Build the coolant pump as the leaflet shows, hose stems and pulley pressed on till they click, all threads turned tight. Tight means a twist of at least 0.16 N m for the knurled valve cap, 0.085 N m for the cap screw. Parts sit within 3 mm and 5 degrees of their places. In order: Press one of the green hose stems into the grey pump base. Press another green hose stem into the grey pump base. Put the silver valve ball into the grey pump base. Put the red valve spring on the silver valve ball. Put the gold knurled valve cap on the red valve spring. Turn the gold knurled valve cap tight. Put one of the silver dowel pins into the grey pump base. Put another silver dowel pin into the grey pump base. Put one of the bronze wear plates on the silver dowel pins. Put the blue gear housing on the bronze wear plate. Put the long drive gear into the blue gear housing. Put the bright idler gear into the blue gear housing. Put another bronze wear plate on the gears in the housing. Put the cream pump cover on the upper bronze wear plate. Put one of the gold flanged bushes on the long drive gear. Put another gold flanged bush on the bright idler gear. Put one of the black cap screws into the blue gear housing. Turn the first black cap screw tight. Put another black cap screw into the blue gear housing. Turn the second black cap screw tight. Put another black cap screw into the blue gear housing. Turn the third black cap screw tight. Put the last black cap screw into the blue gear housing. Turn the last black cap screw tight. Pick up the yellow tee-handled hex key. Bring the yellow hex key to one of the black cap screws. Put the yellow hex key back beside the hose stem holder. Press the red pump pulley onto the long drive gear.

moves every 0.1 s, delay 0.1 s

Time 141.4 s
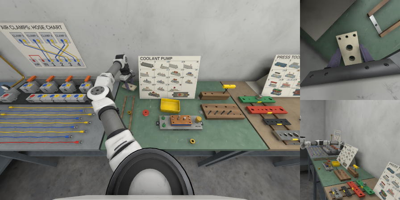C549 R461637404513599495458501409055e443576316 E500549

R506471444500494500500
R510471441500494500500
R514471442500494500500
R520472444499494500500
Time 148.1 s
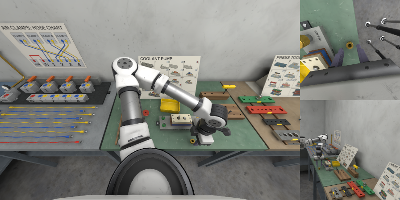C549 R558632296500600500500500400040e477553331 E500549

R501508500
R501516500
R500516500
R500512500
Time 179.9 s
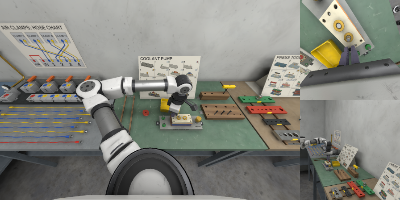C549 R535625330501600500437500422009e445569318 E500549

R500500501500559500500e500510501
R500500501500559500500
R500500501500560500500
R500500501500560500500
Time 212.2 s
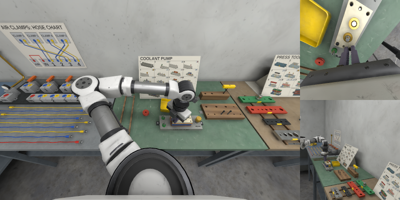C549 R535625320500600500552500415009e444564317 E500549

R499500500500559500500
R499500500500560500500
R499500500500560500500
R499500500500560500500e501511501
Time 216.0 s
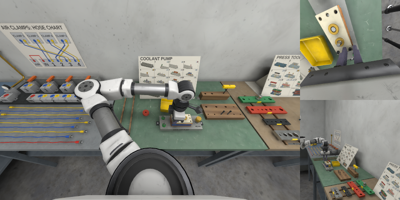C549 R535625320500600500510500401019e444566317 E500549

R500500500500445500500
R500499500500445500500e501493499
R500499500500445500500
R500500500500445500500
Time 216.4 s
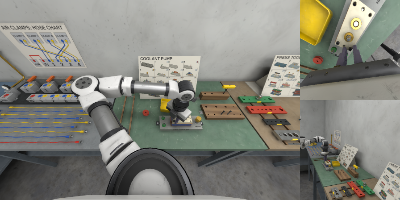C549 R535625320500600500580500440019e444562316 E500549

R500500500500445500500
R501500500500445500500
R500500500500444500500
R500500500500445500500e501490498
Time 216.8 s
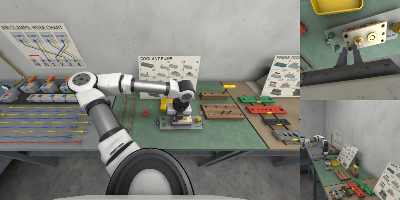C549 R535625320500600500598500518019e445556315 E500549

R500500500500448500481
R500500500500461500500
R500500500500480500500
R500500500500514500500
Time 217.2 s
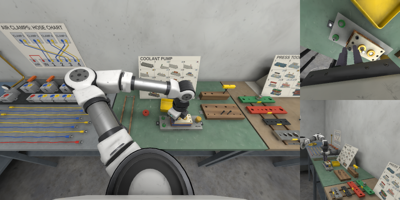C549 R535625320500600500567500574019e445553315 E500549

R500500500500544500500
R500500500500557500500e498515503
R500500500500560500500
R500500500500560500500
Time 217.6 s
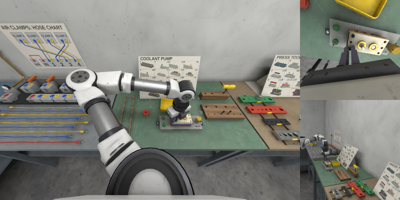C549 R535625320500600500595500532009e445556315 E500549

R500500500500560500500
R500500500500560500500
R500500500500560500500e498514502
R500500500500559499500
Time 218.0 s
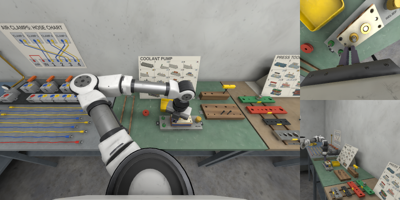C549 R535625320500600500584500445009e444561316 E500549

R500500500500559499500
R500500500500560500500
R500500500500560500500
R500500500500560500500e499511501
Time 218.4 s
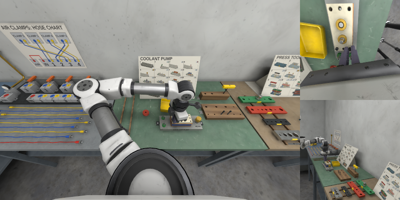C549 R535625320500600500499500400009e444567317 E500549

R500500500500560500500
R500500500500559500500
R500500500500559500500
R500500500500560500500
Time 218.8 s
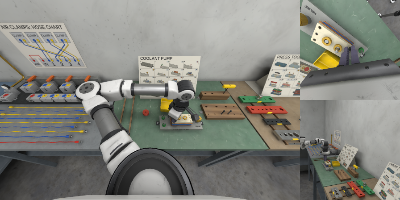C549 R535625320500600500422500437009e444571317 E500549

R500500500500560500500
R500500500500560500500e499510501
R500500501500560500500
R500500501500560500500
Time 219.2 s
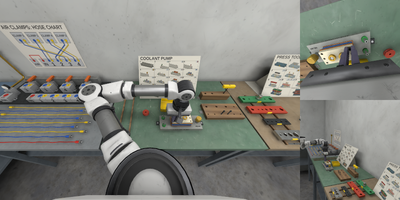C549 R535625320500600500402500522009e444575318 E500549

R500500501500560500500
R500500501500559499500e501510500
R500500501500556499510
R500500501500542500500
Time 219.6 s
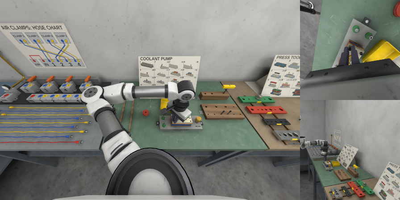C549 R535624320500600499455501589009e445577318 E500549

R500500501501525500500
R500500501501511500500
hold
hold
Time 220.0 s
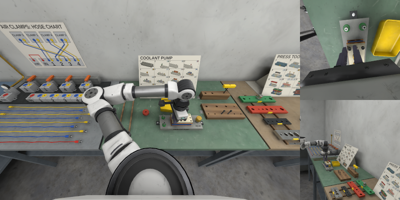C549 R535624321500600500487500599019e445577318 E500549

hold
hold
R500500500500476500500
R500500500500452500500
R499500500500444500500
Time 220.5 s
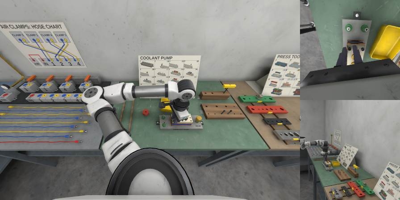C549 R535624321500600500454500589019e445576318 E500549

R500499500500444500500
R500499500500443500500
R500500500500443500500
R500500499500443499500e498496498
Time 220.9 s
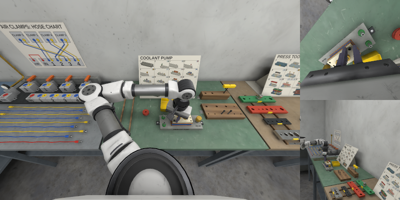C549 R535624321500600500403500524019e444572318 E500549

R500500499500443499500
R500500500500443500500
R500500500499443500500
R500500500500443500500
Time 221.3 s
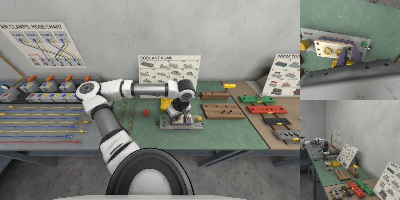C549 R535624320501600500418500443019e444569317 E500549

R500500500500443500500
R500500500500443500500
R500500500500443500500
R500500500500443500500e501492499
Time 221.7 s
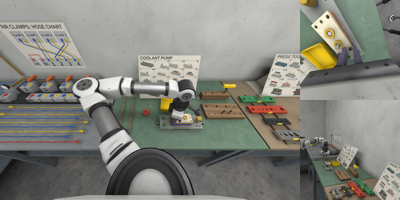C549 R535624320500600500489500401019e444564316 E500549

R500500500500443500500
R500500500500443500500
R500500500500444500500
R500500500500444500500
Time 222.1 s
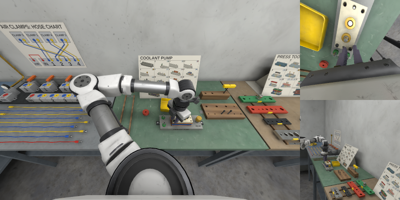C549 R535624320500600500567500426019e444559316 E500549

R500499500500443500500
R500500500500443500500
R500500500500446500481
R500500500500460500500e500493498
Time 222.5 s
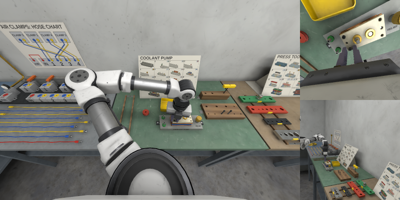C549 R535624320500600500600500490019e445555315 E500549

R500500500500480500500
R500500500500513500500
R500500500500541500500
R500500500500554500500
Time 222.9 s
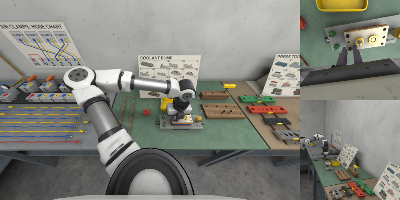C549 R535624320500600500599500488019e445554315 E500549

R500500500500557500500
R500500500500557500500
R500500500500557500500e498516503
R500500500500557500500
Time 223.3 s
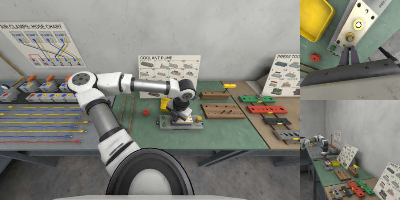C549 R535624320500600500557500418008e444560316 E500549

R500500500500557499500
R500500500500557499500
R499500500500557500500
R499500500500557500500
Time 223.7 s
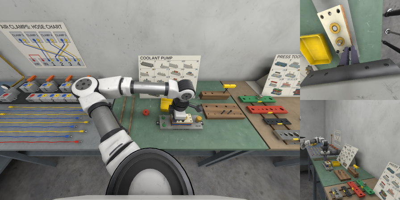C549 R535624320501600500475500403008e444565316 E500549

R499500500500557500500
R500500500500557500500e500512502
R500500501500556500500
R500500501500556500500
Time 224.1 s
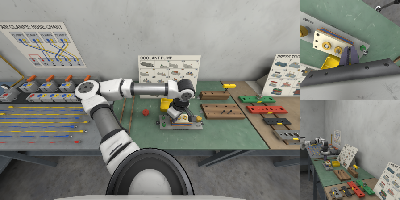C549 R535624320501600499411500454008e444570317 E500549

R500500501501557500500
R500500501501557500500
R500500501500557500500
R500500501500557500500e501512502
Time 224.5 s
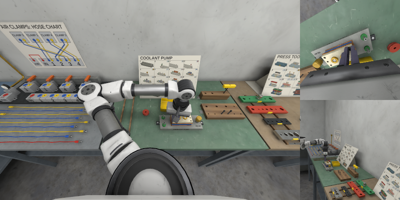C549 R535624320500600499407501537008e444573318 E500549

R500500501500557500500
R500500501500557499500
R500500501500554499512
R500500501501540500500
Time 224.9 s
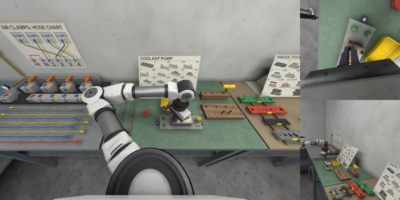C549 R535625320500600499465501594008e445577318 E500549

R500500501501524500500
R500500501500511500500
hold
hold
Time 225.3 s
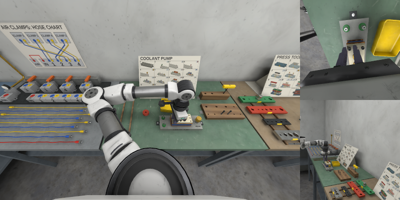C549 R535625321500600499487501599020e445578318 E500549

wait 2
R500495500
R502489500500497500505
R511478502500482500500
R523469505500465500500
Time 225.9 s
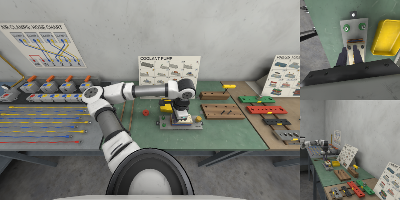C549 R536621321500600499482501598020e447574320 E500549

R539470509500454500500
R551477512500449500500
R557485513500447500500
R559492513500447500500
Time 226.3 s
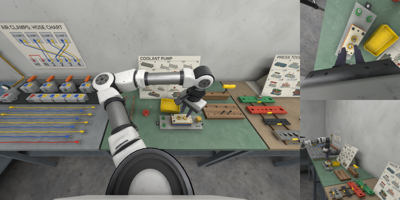C549 R554610325500600499423500564025e467561330 E500549

R559496514500447499500
R560499514501446499500
R560503514501446500500
R559507514500447500500
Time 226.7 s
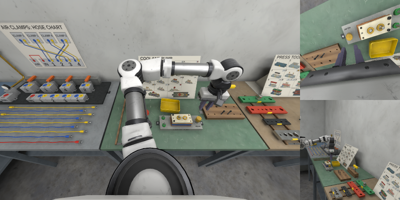C549 R580608330500600499401500489025e492554334 E500549

R558511514500447499500
R557515513501446499500
R553520512501446500500
R547525511500448500500
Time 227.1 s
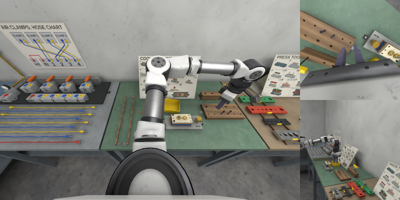C549 R605613336500600499438500421025e516554333 E500549

R532527509500453499500
R517525505501461499500
R505516503501477500500
hold
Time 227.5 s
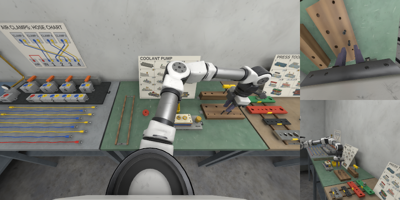C549 R617622338501600499493499400025e525557332 E500549

hold
R500501500
hold
R500505500
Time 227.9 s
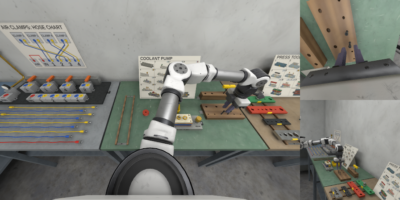C549 R617624339501600500499500400025e526558332 E500549

R500508500
R500511500
R500510500500500500476
R500506500
